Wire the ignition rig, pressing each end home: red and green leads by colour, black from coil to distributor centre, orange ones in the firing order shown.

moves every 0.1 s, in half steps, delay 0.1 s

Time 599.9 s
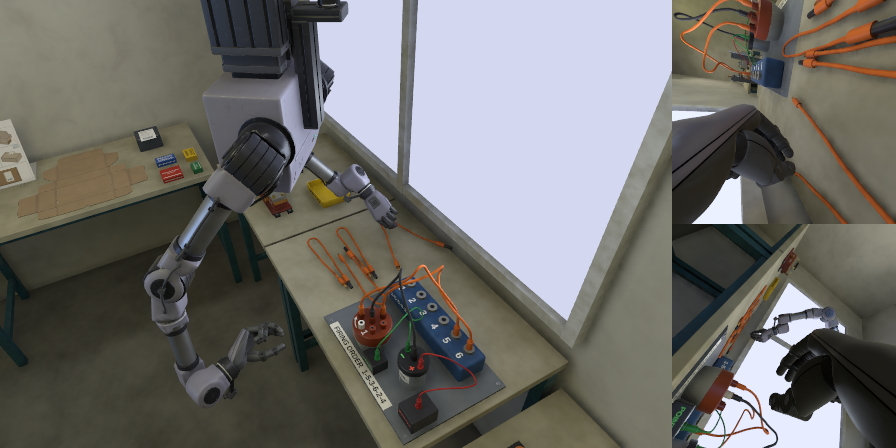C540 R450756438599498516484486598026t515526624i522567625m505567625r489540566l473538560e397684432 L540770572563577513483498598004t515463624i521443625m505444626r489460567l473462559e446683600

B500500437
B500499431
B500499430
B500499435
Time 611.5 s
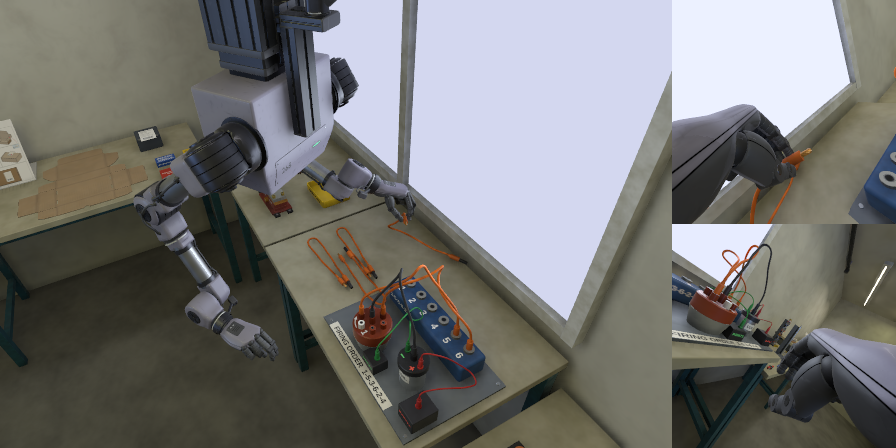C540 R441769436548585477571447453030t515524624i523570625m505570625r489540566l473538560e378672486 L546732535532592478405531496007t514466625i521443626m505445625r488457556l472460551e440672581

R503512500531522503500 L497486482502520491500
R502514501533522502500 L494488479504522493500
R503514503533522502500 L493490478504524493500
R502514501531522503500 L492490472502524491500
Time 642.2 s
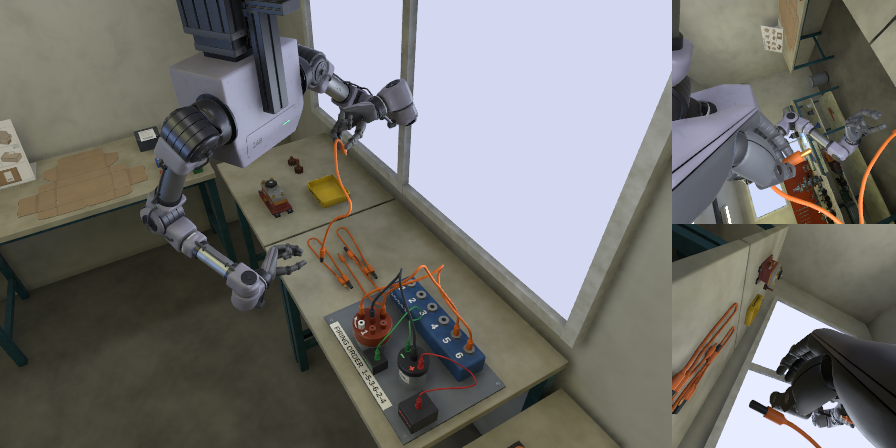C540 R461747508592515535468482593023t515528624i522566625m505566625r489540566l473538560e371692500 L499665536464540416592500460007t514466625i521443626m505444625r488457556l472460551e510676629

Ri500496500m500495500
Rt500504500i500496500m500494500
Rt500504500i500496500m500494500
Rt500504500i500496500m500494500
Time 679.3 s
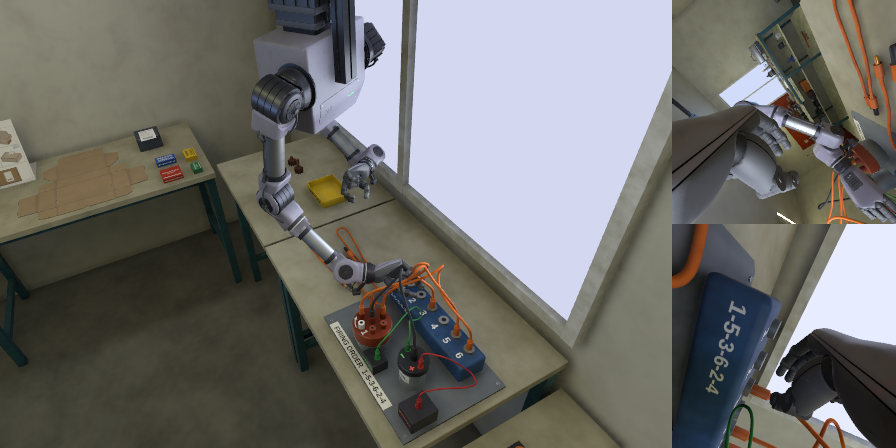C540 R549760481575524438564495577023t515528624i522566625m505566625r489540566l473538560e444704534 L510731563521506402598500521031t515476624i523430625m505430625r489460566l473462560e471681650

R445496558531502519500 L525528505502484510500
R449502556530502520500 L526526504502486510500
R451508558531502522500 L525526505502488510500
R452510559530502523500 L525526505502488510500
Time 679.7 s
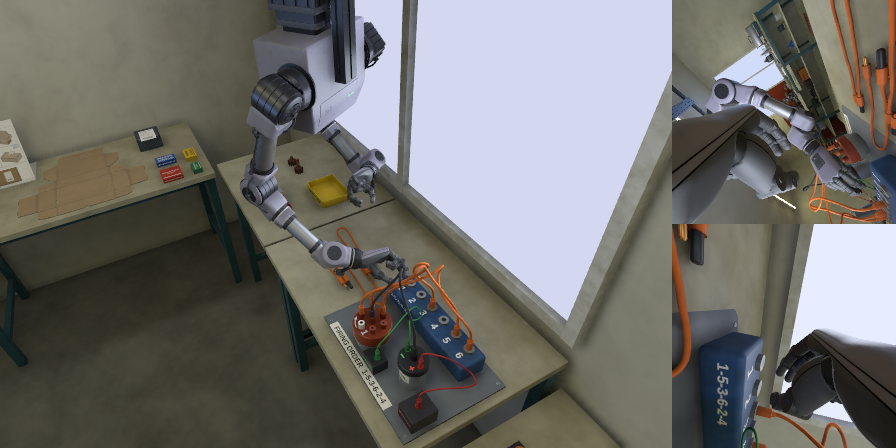C540 R536759495569549446567487573023t515528624i522566625m505566625r489540566l473538560e431699541 L516737564531510406594508532031t515476624i523430625m505430625r489460566l473462560e473683649

R452512556530502523500 L525524505502488510500
R452512556529504525500 L525524505502486510500
R453514557529504525500 L523524504502486510500
R454514560529504528500 L523524504502486510500
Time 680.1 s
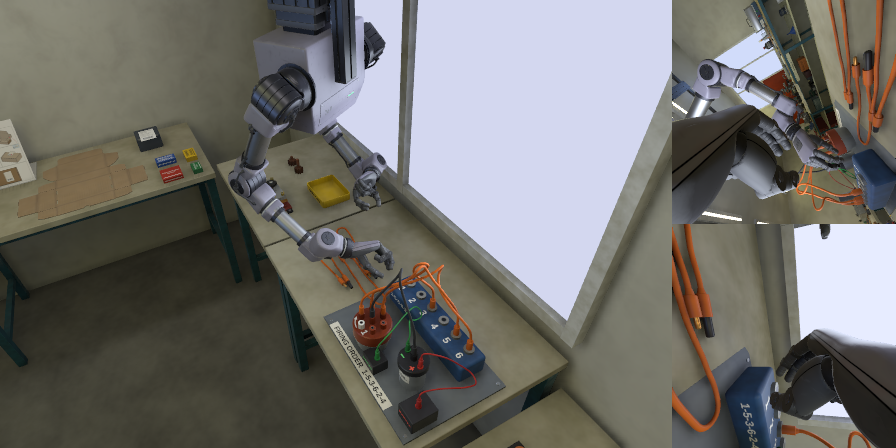C540 R526762507557570457571484569023t515528624i522566625m505566625r489540566l473538560e423694545 L522743565539513409590514540031t515476624i523430625m505430625r489460566l473462560e476686648

R453514557529504528500 L525524505502488510500
R455512556528504526500 L523524504502488510500
R452514559528504526500 L525526505502488510500
R453514557528504526500 L525524505502488510500
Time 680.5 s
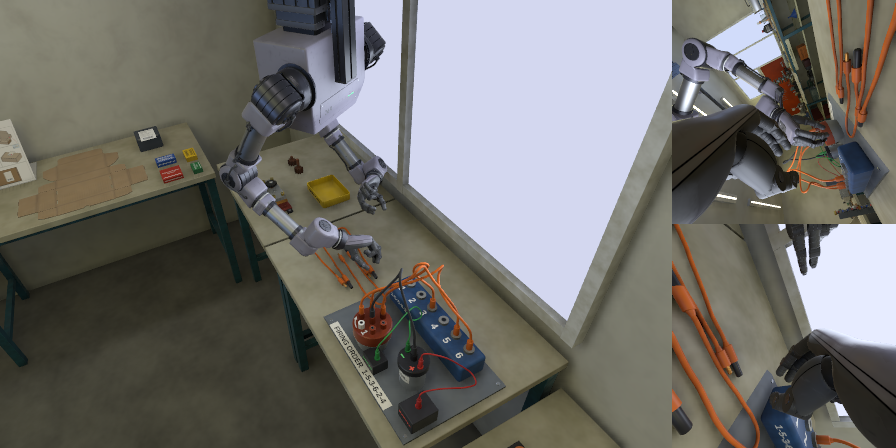C540 R517765517543585469575485564023t515528624i522566625m505566625r489540566l473538560e417690547 L526747566545517412586519547031t515476624i523430625m505430625r489460566l473462560e478688647

R457514553526506528500 L525524505502488510500
R457518550526506528500 L525524505502488510500
R460518547526506528500 L525524505502488510500
R465520541523506528500 L525522505501488508500
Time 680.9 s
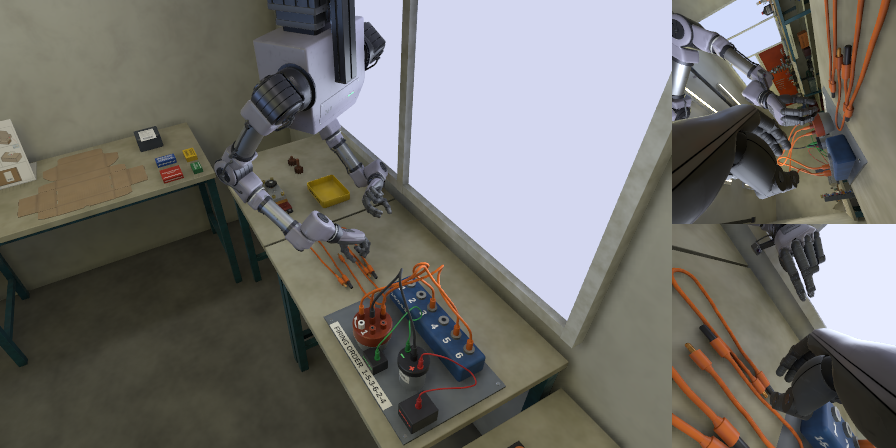C540 R505769531522596486581490558023t515528624i522566625m505566625r489540566l473538560e414687549 L532753567551522417579525555031t515476624i523430625m505430625r489460566l473462560e480690645

R471522533522506527500 L522520505501490508500
R482522524519504524500 L520518504502492507500
R488520516514504520500 L519516503503492505500
R495514512511504515500 L513514503502494504500
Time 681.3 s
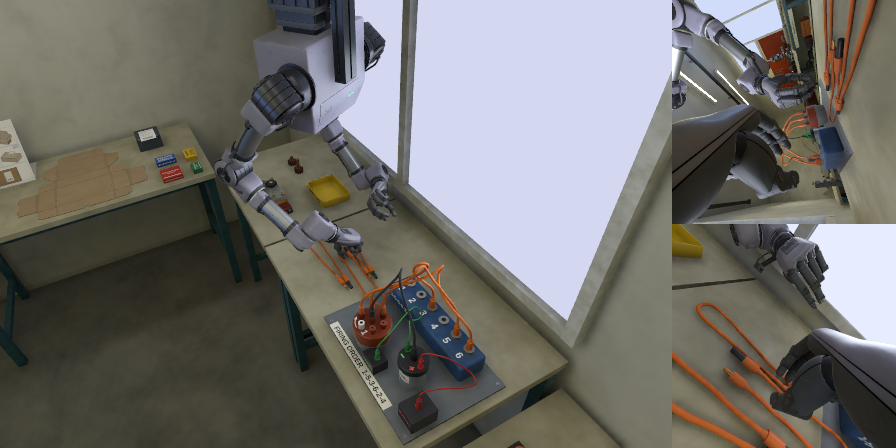C540 R498774539504600501584497553023t515528624i522566625m505566625r489540566l473538560e414688549 L537757569555525421574530561031t515476624i523430625m505430625r489460566l473462560e482692644

R495512509508504512500 L507510504500496503500
R498506506 L504504501
hold
R500500500
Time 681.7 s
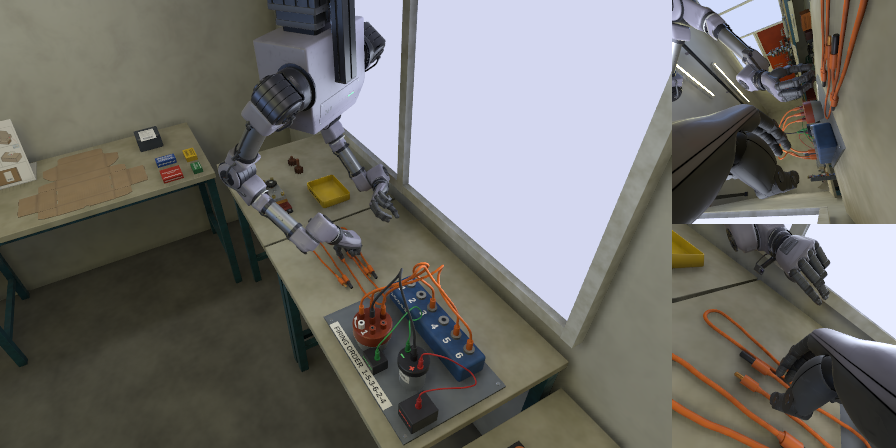C540 R497776541495600506586501551023t515528624i522566625m505566625r489540566l473538560e417689548 L539759569557527423571531563031t515476624i523430625m505430625r489460566l473462560e483693643

hold
hold
hold
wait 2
R491508511504504501500
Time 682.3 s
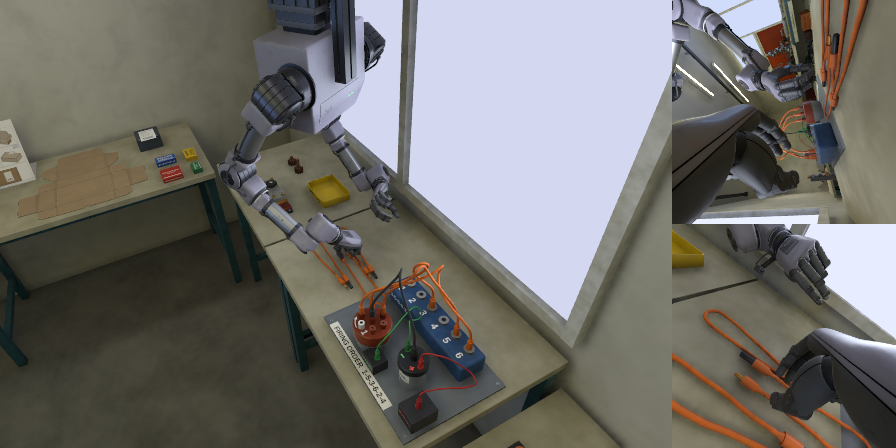C540 R497776541495600506586501551023t515528624i522566625m505566625r489540566l473538560e417689548 L539759569557527423571531563031t515476624i523430625m505430625r489460566l473462560e483693643

R483514520509508505500
R478522526510510506500
R482526524509510505500
R487528515506506502500
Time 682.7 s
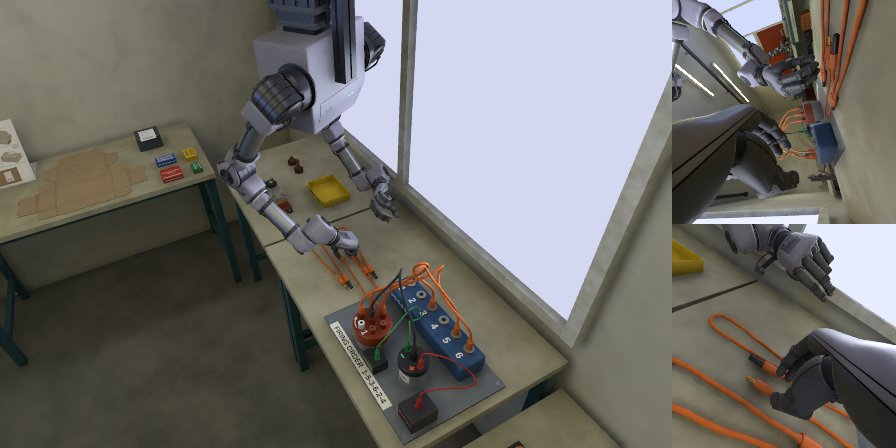C540 R494779544493599511588501547023t515528624i522566625m505566625r489540566l473538560e416689549 L539759569557527423571531563031t515476624i523430625m505430625r489460566l473462560e483693643

R495528506
R500522500
R501518498
R497512497
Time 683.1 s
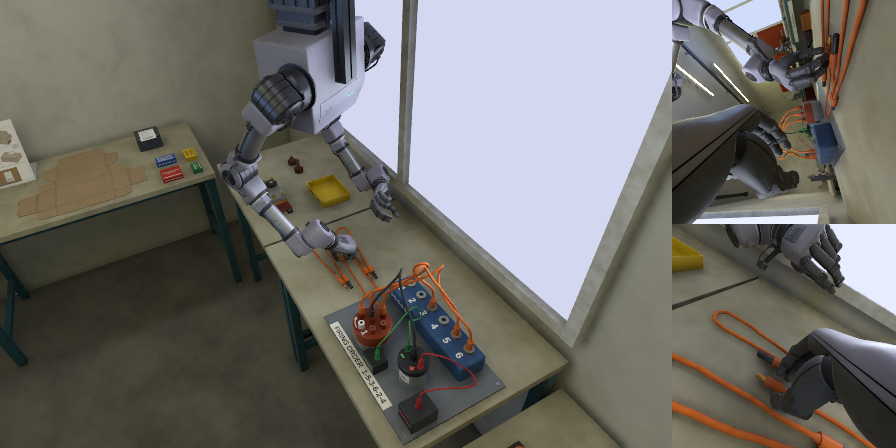C540 R493784546492599514589501545023t515528624i522566625m505566625r489540566l473538560e418690549 L539759569557527423571531563031t515476624i523430625m505430625r489460566l473462560e483693643

R493510496
R494514498
R496520499
hold
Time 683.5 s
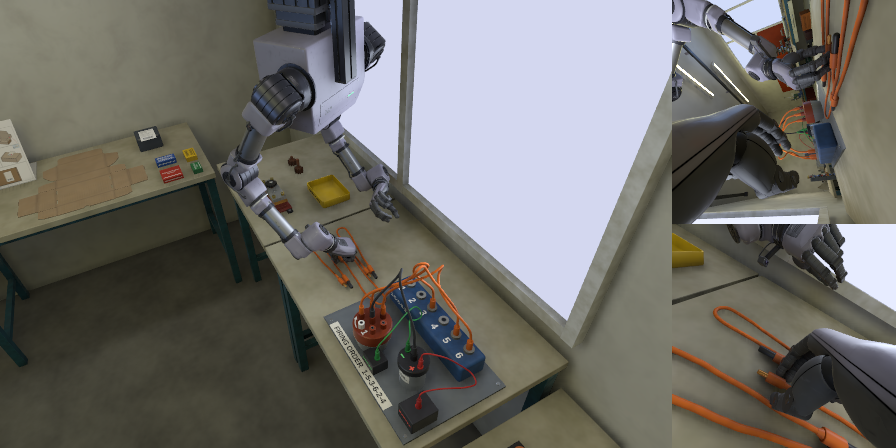C540 R492786545492599514589501545023t516528624i522566625m505566625r489540566l473538560e418690548 L539759569557527423571531563031t515476624i523430625m505430625r489460566l473462560e483692643

Rt499499500i500497500m500497500
R497516503i500496500m500496500
Rt499498500i500495500
Rt499498501i500495500m500496501
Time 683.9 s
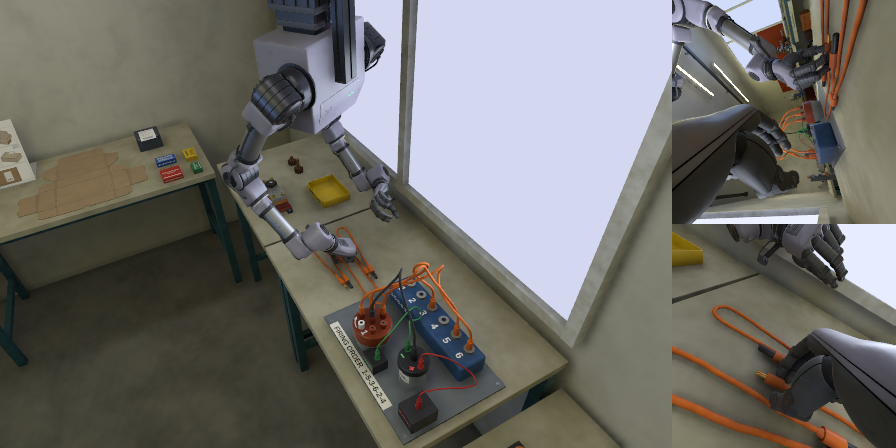C540 R492787545491599514589502545021t517527624i522563625m505563625r489540566l473538560e418691548 L539759569557527423571531563031t515476624i523430625m505430625r489460566l473462560e483693643

Ri500495500m500496501
Rt498498501i500495500m500496501
Ri500495500m500495500
Ri499495500m500495500
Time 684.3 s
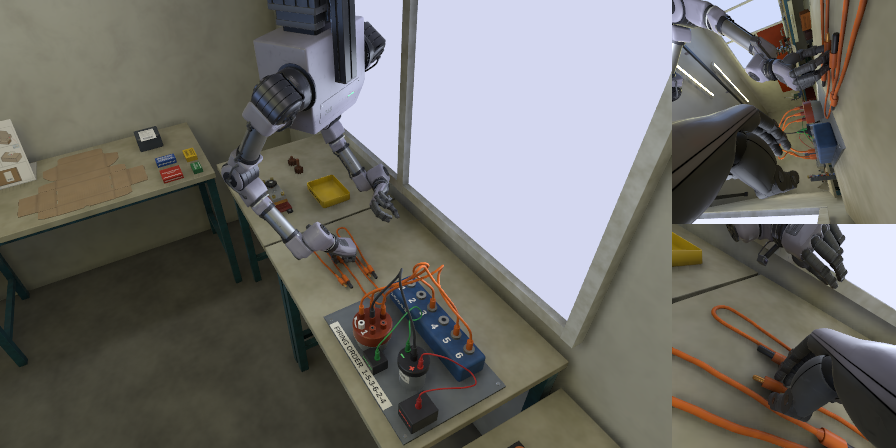C540 R493787545492599514589501545017t517526624i521557626m505559625r489540566l473538560e418691548 L539759569557527423571531563031t515476624i523430625m505430625r489460566l473462560e483693643

Ri499494499m500495500
Ri499494499m500496500
Ri500499500m500496501
Rm500496501
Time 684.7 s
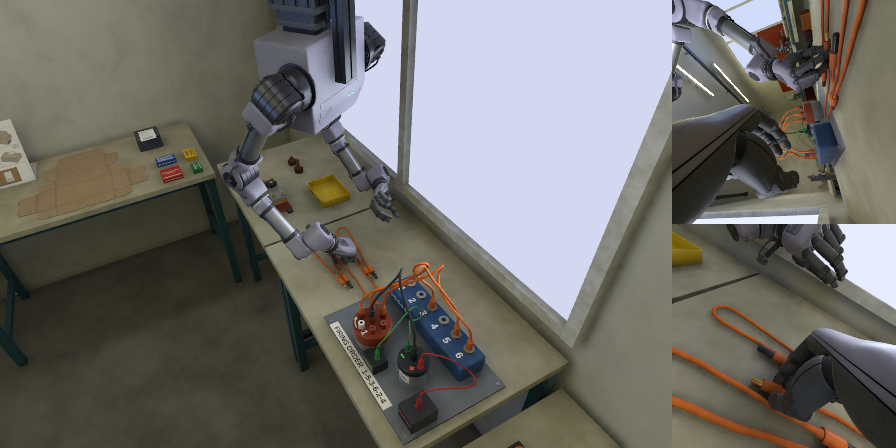C540 R492787545491599514589502545011t517527624i521552626m505553625r489540566l473538560e418691548 L539759569557527423571531563031t515476624i523430625m505430625r489460566l473462560e483693643

Rm500496500
Rt499507499i500495498m500498499
Rt500520495i499489496m500493496r500500497l500500498
Rt501530490i499484493m500488493
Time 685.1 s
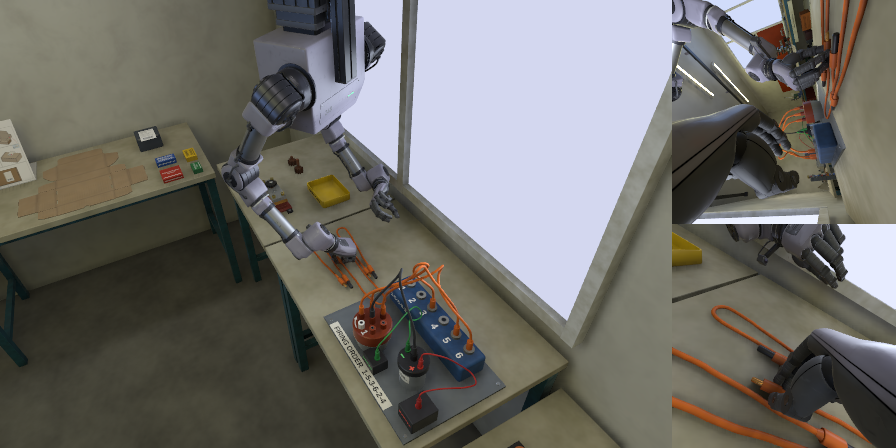C540 R492787545492599513589501545009t517527624i521552625m505551625r489540566l473538560e418691548 L539759569557527423571531563031t515476624i523430625m505430625r489460566l473462560e483693643

Rt502532488i499482492m500487492r500500497l500500497
Rm500487492r500500497
Rr500500497l500500498
Rt502531488i498481492m500486492r500500497l500500498
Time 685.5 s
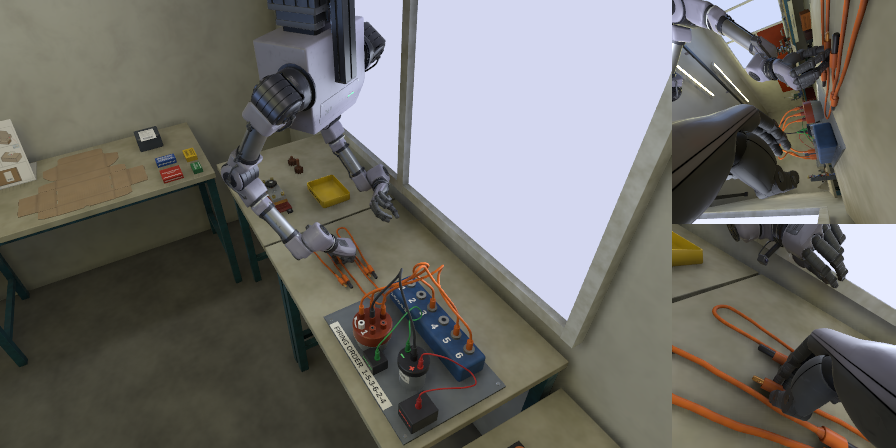C540 R492787545492599514589501545007t517529624i521551626m505550624r489540562l473538556e418691548 L539759569557527423571531563031t515476624i523430625m505430625r489460566l473462560e483693643

Rt502532488r500500497l500500498
hold
Ri498480491m500485492r500501498l500501498
R496510502t502530490i499484493m500488494
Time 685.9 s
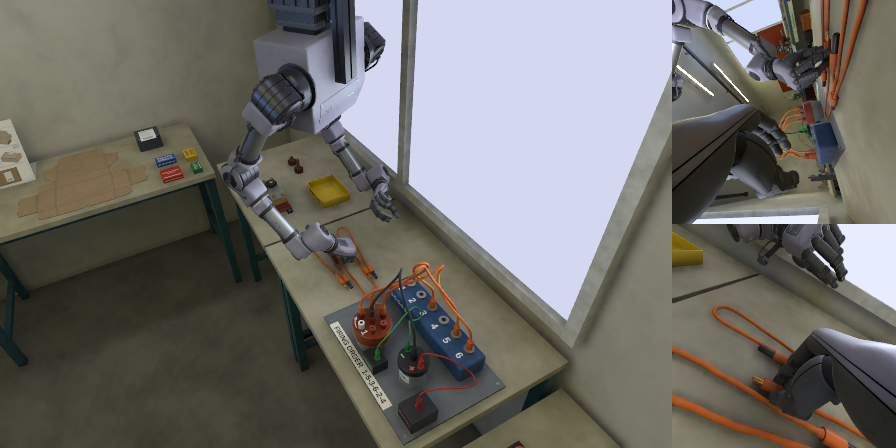C540 R492787545492599514589501545007t517529624i521551626m505549624r489540558l473538554e418691548 L539759569557527423571531563031t515476624i523430625m505430625r489460566l473462560e483693643

R499502502t500518495i500496498m500500498r500500503l500500502
R500500500t499504499i501511500m500513500r500499506l500499505
R500500500t499498500i501514500m500516500r500498506
R504490498t499496501i502517500m500514500r500500505l500500504
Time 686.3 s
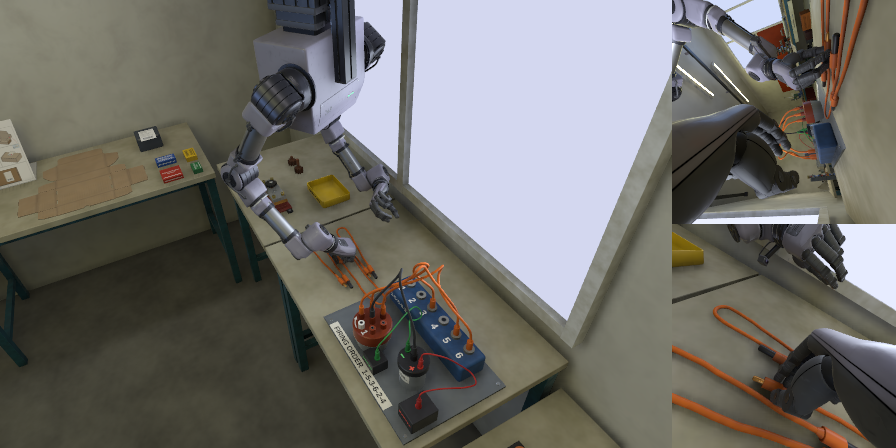C540 R492787545492599514589501545012t516531624i521558626m505557625r489540562l473538557e418691548 L539759569557527423571531563031t515476624i523430625m505430625r489460566l473462560e483693643

R505474494498498499500t499496501i501508499m500507501
R511462491494494498500i500501499m500502500
R516460485491492495500m500499500
R520464483491492495500
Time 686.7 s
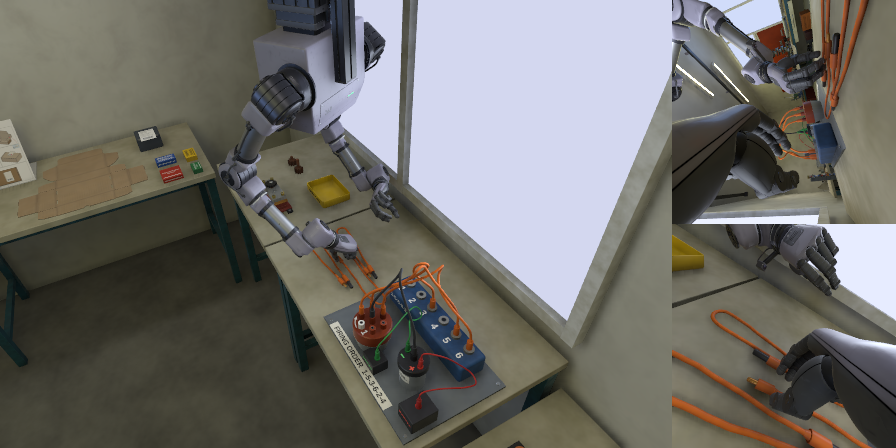C540 R494781544493599511588501547026t515527625i522567625m505567625r489540566l473538560e417690548 L539759569557527423571531563031t515476624i523430625m505430625r489460566l473462560e483692643

R519472484493492496500
R512484489495494496500
R507492495
hold
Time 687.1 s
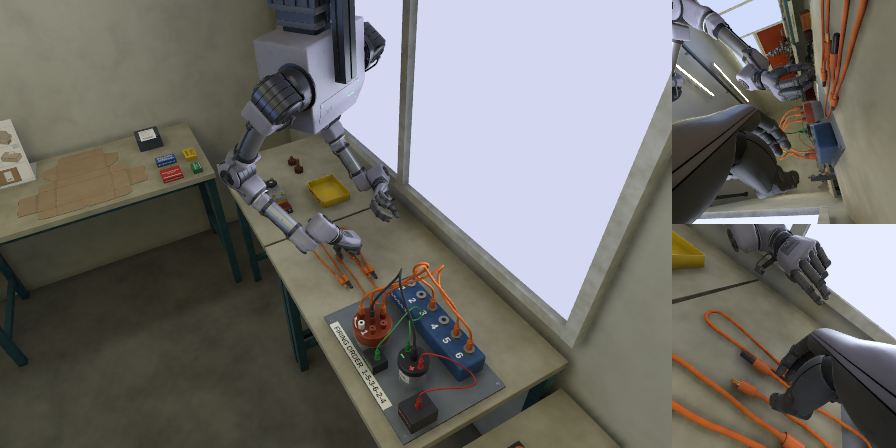C540 R497776541496600506586500551025t515527625i522567625m505566625r489540566l473538560e416689548 L539759569557527423571531563031t515476624i523430625m505430625r489460566l473462560e483692643

hold
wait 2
R489510509t500502499
R480520517500498503500t501507499i500498500m500498500r500500499l500500499
R471528525t500501500i500500501m500499500r500500501l500499500
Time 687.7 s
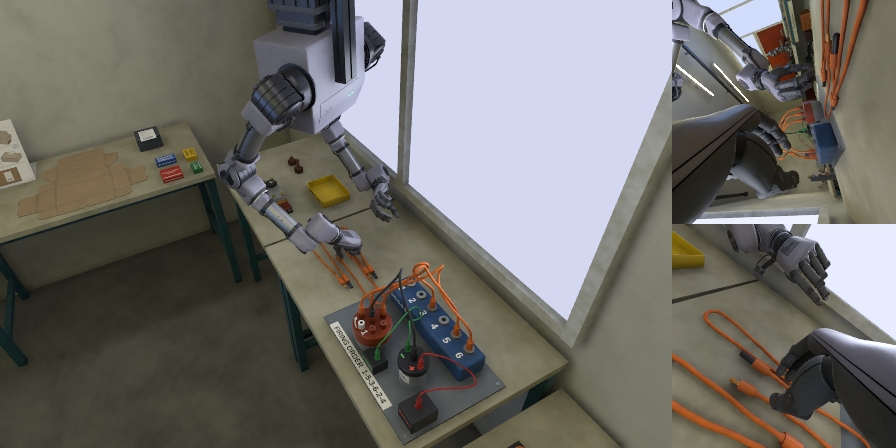C540 R497776541496600506586500551024t515527624i522567625m505566625r489540566l473538560e416689549 L539759569557527423571531563031t515476624i523430625m505430625r489460566l473462560e483692643

R473530522502498501500t500502500i500499500m500499500r500500501
R481532516t500497500
R493530505t500498500
R500524500l500501500
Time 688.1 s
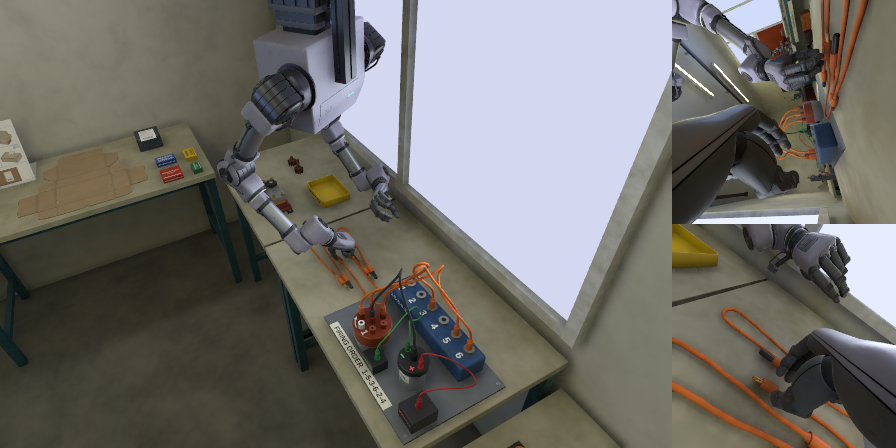C540 R492782545494600507585501553020t515530624i522565625m505565625r489540566l473537560e416688550 L539759569557527423571531563031t515476624i523430625m505430625r489460566l473462560e483693643

R500518500
R502510501
R506506502
R507508504
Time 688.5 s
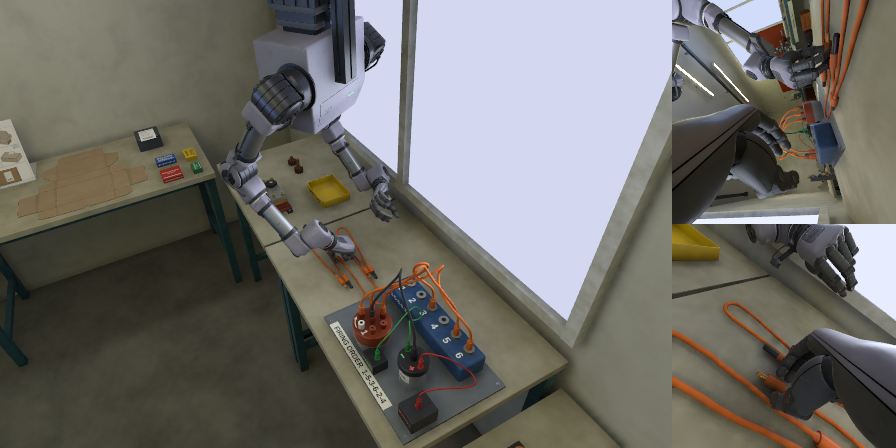C540 R491786545494600507585501553022t515528624i522565625m505565625r489540567l473538560e417689550 L539759569557527423571531563031t515476624i523430625m505430625r489460566l473462560e483692643

R509512505
R507516504t499503500m500501500
R505522504t499502500i500499500m500499500
Ri500496500m500496501
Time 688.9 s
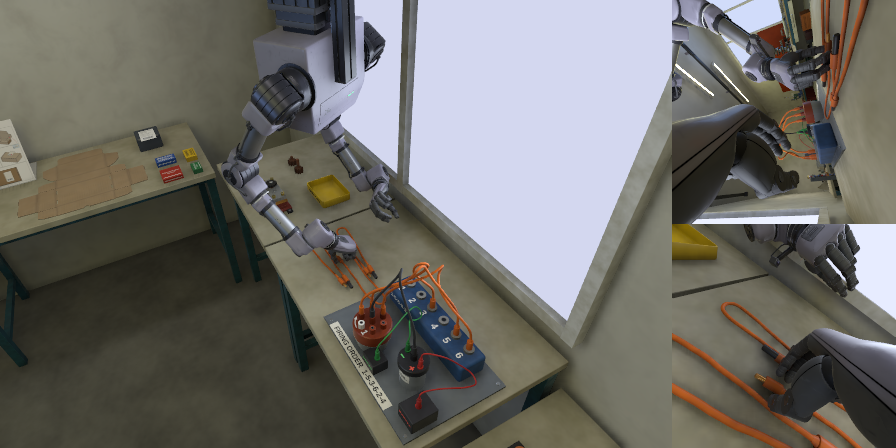C540 R492786546494600507585502552026t516524625i522565625m505564625r489540567l473538560e419690550 L539759569557527423571531563031t515476624i523430625m505430625r489460566l473462560e483692643

Rt498503500
Rt498502500i500496500m500496500
Ri500496500m500495500
Ri500496500m500495500
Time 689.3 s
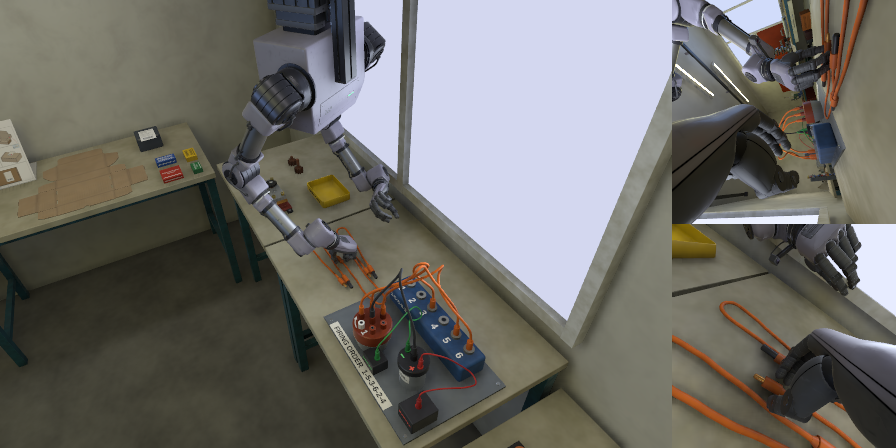C540 R493786546492600506585503552023t517522625i522561625m505560625r489540567l473538560e419690550 L539759569557527423571531563031t515476624i523430625m505430625r489460566l473462560e483693643

Ri500496500m500495500
Rt498502500i500495500m500494500
Ri500495500m500495500
Ri500495500m500494500
